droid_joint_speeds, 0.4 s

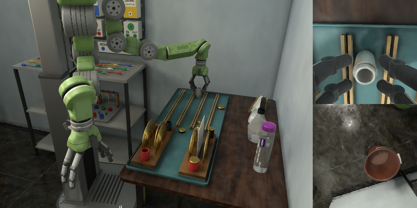R joints 70 -32 83 63 117 152 -15, 202 -535 155, 0 0 -100, 48 88 0, 126, tips 18 -74 147, 18 74 147, -18 74 147, -18 -74 147. L joints 20 1 58 37 140 119 -70, 525 360 57, -1 0 -100, 98 -18 -1, 32, tips 19 24 146, 18 -24 147, -18 -24 146, -18 24 146. Torso joints 663. Base. Camera 511 -1138 698, -14 88 -45, 99 16 -1

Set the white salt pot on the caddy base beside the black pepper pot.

[0.00, 0.00, 0.00, 0.00, 0.00, 0.00, 0.00, 0.00, 0.000, 0.000, 0.000, 0.000, 0.000, 0.000, 0.000, 0.000, 0.000, 0.000, 0.000, 0.000, 0.00, 0.00, -0.02, 0.00, 0.01, -0.02, 0.01, 0.79, 0.000, -0.007, 0.000, 0.000, 0.012, 0.000, 0.000, 0.008, 0.000, 0.000, -0.010, -0.001, 0.000, 0.000, 0.000, 0.000]
